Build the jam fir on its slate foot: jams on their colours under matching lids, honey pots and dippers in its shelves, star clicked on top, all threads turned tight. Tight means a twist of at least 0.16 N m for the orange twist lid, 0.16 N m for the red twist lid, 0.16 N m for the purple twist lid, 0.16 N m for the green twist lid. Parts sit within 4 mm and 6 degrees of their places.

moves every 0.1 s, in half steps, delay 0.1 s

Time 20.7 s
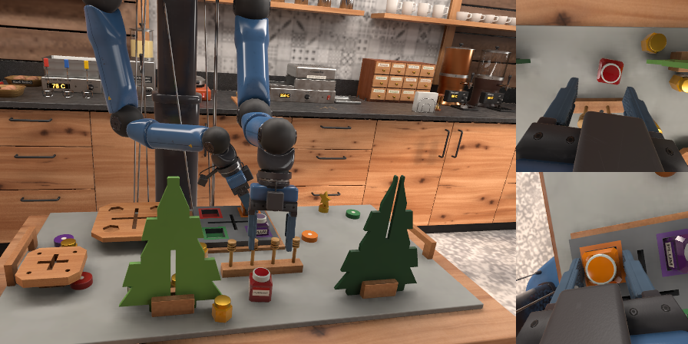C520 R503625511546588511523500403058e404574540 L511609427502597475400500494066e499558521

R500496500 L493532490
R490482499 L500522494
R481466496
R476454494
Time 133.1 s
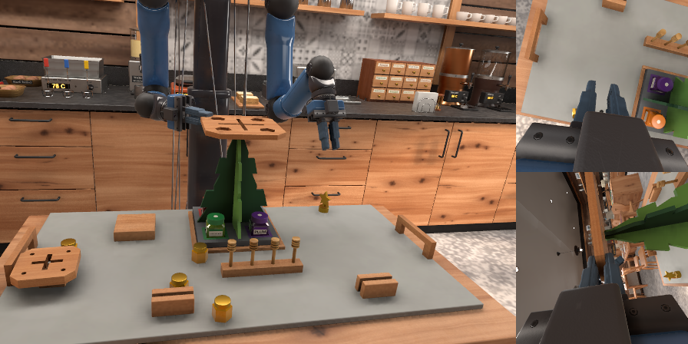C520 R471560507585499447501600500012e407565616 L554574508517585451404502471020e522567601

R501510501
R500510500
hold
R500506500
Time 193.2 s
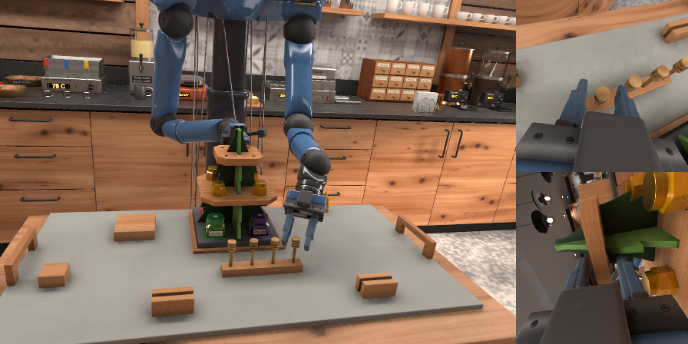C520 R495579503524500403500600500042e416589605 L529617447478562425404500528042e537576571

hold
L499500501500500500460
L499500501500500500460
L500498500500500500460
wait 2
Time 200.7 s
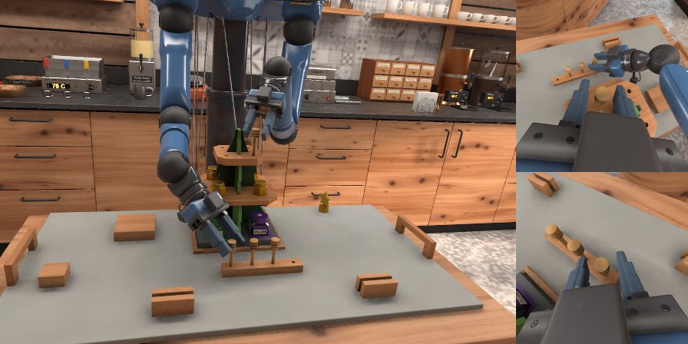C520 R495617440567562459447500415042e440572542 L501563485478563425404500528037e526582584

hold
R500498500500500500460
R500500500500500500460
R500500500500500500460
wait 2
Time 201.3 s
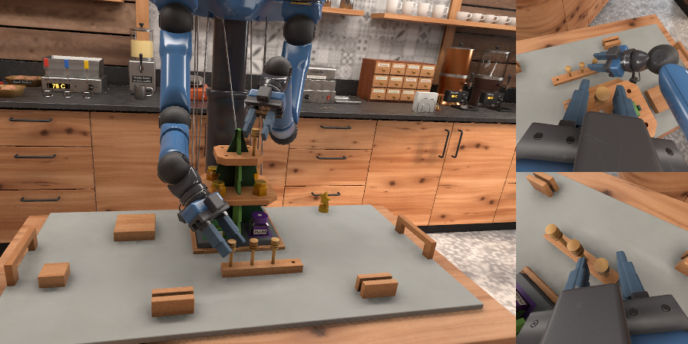C520 R495617440567562459447500415037e440572542 L501563485478563425404500528037e526582584

R500498500500500500471
hold
hold
R501488501 L502492510
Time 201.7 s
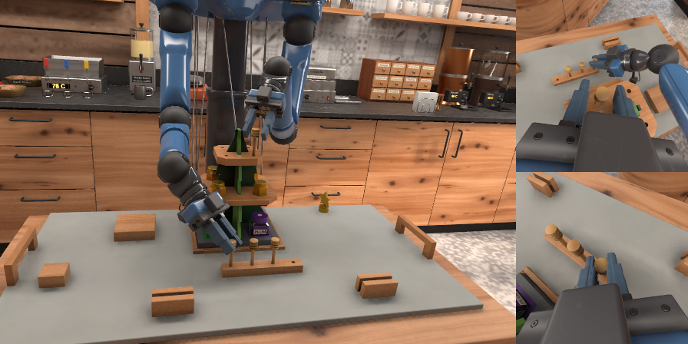C520 R495617440567562459447500415017e440572542 L501563485478563425404500528037e526582584

R499466501 L508478527
R499442504499498501500 L515470539499502499500
R499424507494496503500 L521472542497504497500
R492416520490490507500 L531492532497512494500
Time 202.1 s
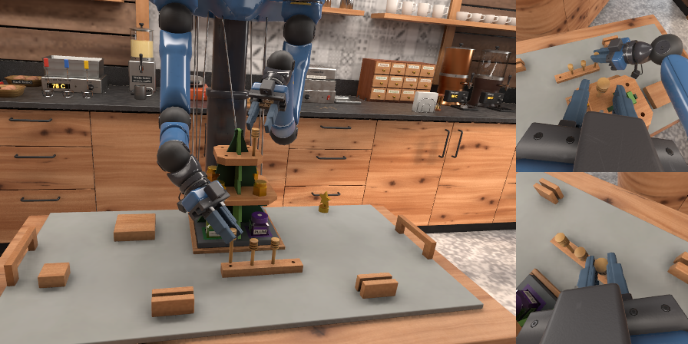C520 R495605440566562459448498414017e440573543 L504558492477562425404501530037e527583586

R481412543483480512500 L546522510495520487500
R473410557481478515500 L559548484495524485500
R471410566483484515500 L561566459498522487500
R471412572485486513500 L555574442500516489500
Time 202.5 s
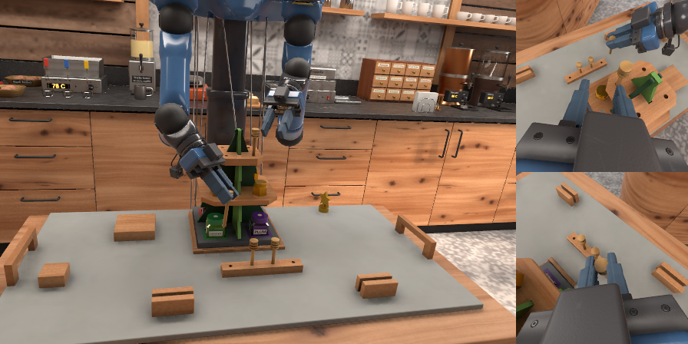C520 R490586452565564459461482410017e438577549 L515567489471562427411511545037e533585590

R470416573482486513500 L542580432501514493500
R470418573479486513500 L529582426500512497500
R471418574479488513500 L518582423501510501500
R474420580485492510500 L508582422502508504500
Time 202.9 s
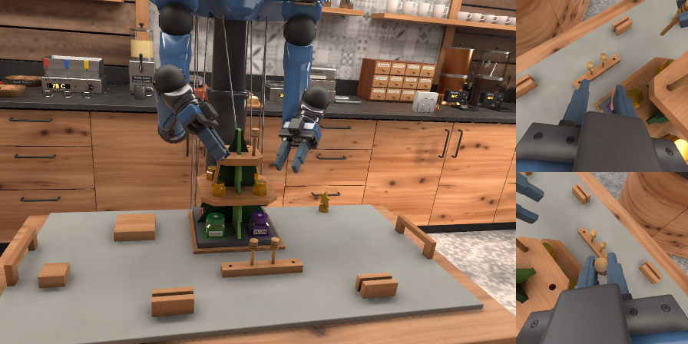C520 R484569466563564456471467410017e436580554 L522583475467564430416513552037e536584587

R480426585493498504500 L505582422502504507500
R489436591511510491500 L499582428505502510500
R500450599532522475500 L492578435505498513500
R508474590541528468500 L490564449503494511500
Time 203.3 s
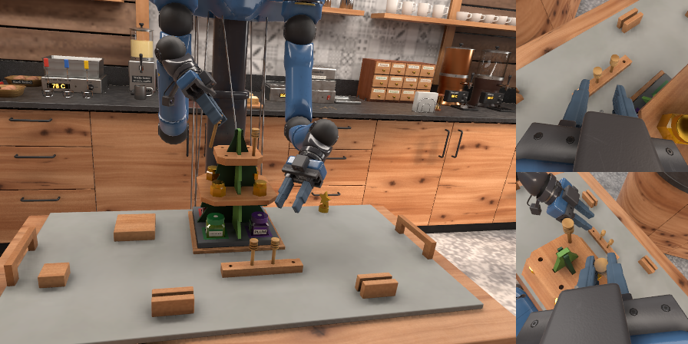C520 R480554485562563454466469411017e436582558 L523601459460563434417506556037e538579578

R512500572542526470500 L488546466503494508500
R508520546531518479500 L488526481503496506500
R505532521515508490500 L493510493
R502528507 L497502500500498500500
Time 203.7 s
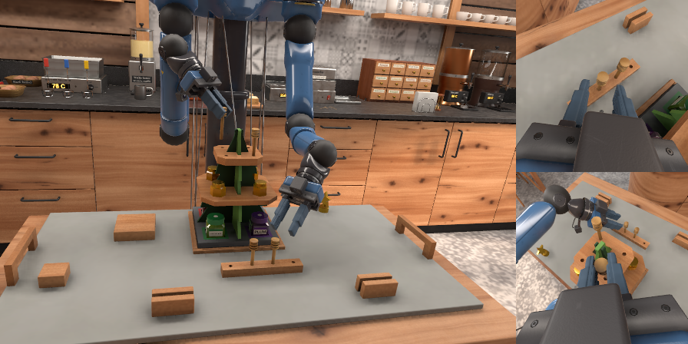C520 R482556499567563459448500415017e434586567 L521610452459562434415500553037e538575571

R500514500
hold
R500500500
hold
R500502500
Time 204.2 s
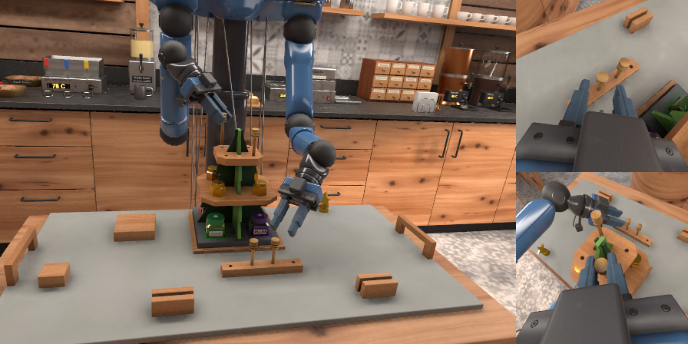C520 R482558499567562459448500415017e434586569 L521610452459562433415500552037e538576571

R503506500
R503508500
R503510500
R500510500
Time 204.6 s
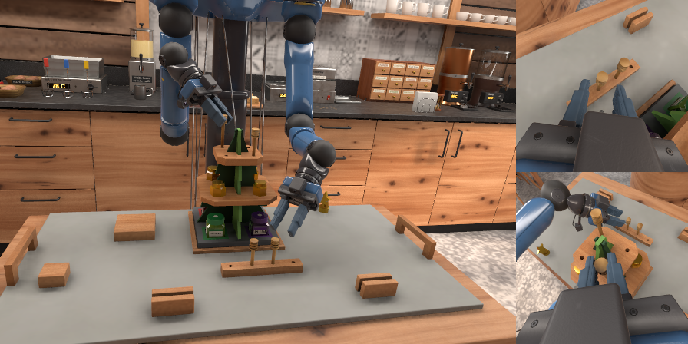C520 R482560499567562459448500415017e434587570 L521610452459562433415500552037e538576571

R499510501
R499512501
R500512500
R500510500
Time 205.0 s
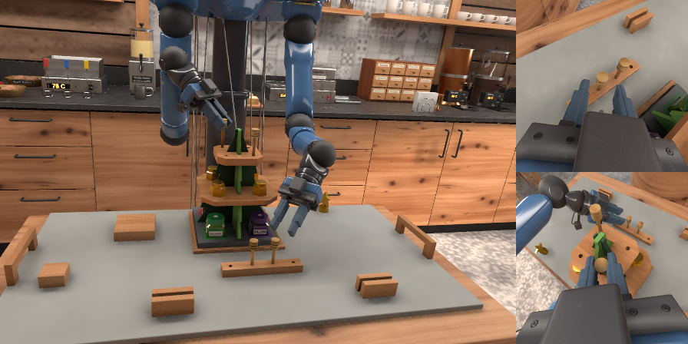C520 R482562499567562459448500415017e433587573 L521610452459562433415500552037e538576571

R500506500
hold
hold
R500500500500500500525 L493510487500500500505
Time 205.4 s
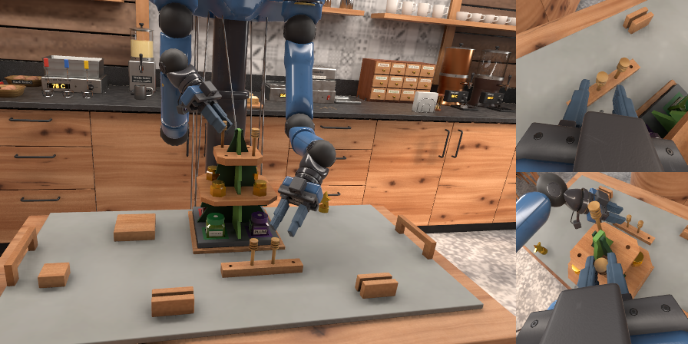C520 R482563499567562459448500415017e433588573 L521610452459562433415500552037e538576571

L484520476
L482524472
L485524475
L487518479
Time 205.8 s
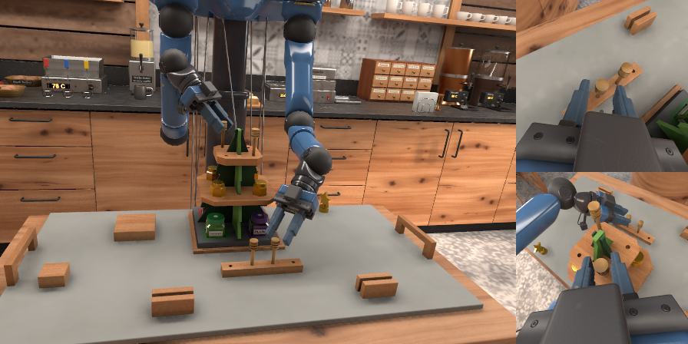C520 R482563498567563459448500415041e433588573 L517615447459562433415500552041e537572566

L491512486
L496504493
L499500499
hold
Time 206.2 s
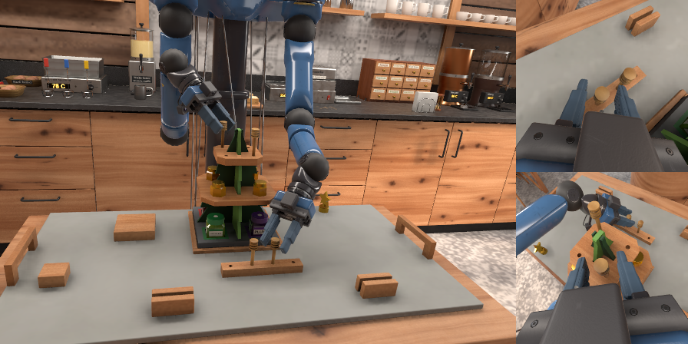C520 R482563498567563459448500415042e433588573 L516616445459562433415500552042e537570563

hold
L500500500500500500460
L500500500500500500460
L500498500500500500460
hold
L500498500500500500469
